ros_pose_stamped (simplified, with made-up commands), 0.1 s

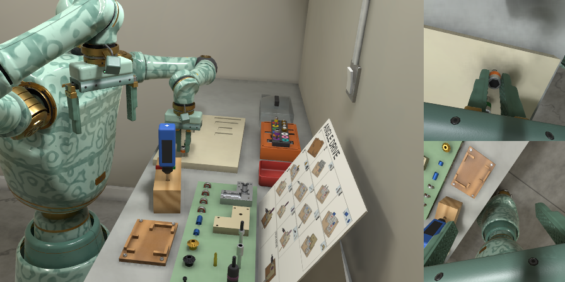R 378 -316 312, 1 0 -100, -53 -84 0, 110. L 376 146 53, 0 0 -100, -99 -17 0, 16. Base. Camera 807 -1031 631, -25 88 -40, 96 29 4
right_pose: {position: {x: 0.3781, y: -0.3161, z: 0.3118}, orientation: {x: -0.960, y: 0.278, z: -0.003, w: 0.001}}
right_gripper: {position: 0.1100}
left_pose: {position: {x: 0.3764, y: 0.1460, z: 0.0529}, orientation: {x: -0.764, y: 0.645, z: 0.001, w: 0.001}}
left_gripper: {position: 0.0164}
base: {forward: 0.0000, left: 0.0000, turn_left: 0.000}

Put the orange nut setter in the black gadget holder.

right_pose: {position: {x: 0.3780, y: -0.3160, z: 0.3119}, orientation: {x: -0.960, y: 0.278, z: -0.003, w: 0.001}}
left_pose: {position: {x: 0.3765, y: 0.1465, z: 0.0552}, orientation: {x: -0.764, y: 0.645, z: 0.000, w: 0.001}}
left_gripper: {position: 0.0000}
